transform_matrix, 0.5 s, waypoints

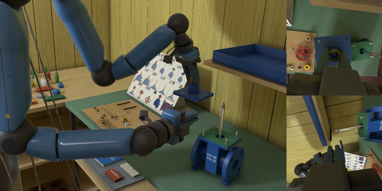R 522 -16 1071, 68 73 0, 0 0 -100, 7. L 554 254 1104, 32 17 -93, 48 -88 1, 29. Base. Camera 373 -938 1497, 0 93 -37, 100 1 2
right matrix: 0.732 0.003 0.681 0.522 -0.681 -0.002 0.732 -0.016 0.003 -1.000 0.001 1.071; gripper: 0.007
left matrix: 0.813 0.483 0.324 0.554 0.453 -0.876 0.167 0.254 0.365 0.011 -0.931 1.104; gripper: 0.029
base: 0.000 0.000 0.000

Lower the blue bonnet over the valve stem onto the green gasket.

right matrix: 0.732 0.005 0.681 0.520 -0.681 -0.001 0.732 -0.016 0.004 -1.000 0.002 1.071; gripper: 0.009
left matrix: 0.777 0.518 0.358 0.625 0.493 -0.854 0.168 0.144 0.393 0.046 -0.919 1.152; gripper: 0.019
